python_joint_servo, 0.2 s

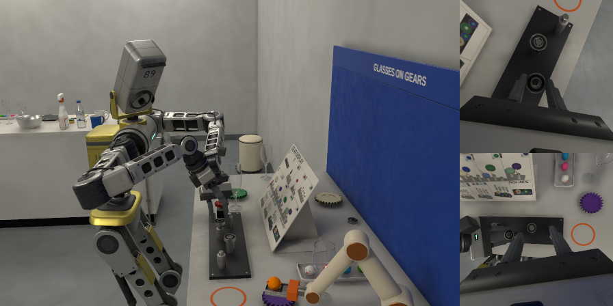R joints 104 97 -87 133 -91 76 22, 368 -338 236, 48 13 -87, 27 -96 0, 52. L joints 92 -7 -106 89 -102 47 28, 361 -212 94, 13 -48 -87, -97 -26 0, 38. Torso joints 413. Base. Camera 383 -1530 769, 1 95 -31, 100 -2 -2
right.servo_j([1.819, 1.689, -1.511, 2.326, -1.580, 1.327, 0.389])
right.gripper.move(0.052)
left.servo_j([1.610, -0.122, -1.842, 1.562, -1.773, 0.815, 0.487])
left.gripper.move(0.038)
torso.move(0.413)
base.move(0.000, 0.000, 0.000)

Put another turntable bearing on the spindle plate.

left.servo_j([1.605, -0.123, -1.845, 1.557, -1.778, 0.811, 0.486])
left.gripper.move(0.001)
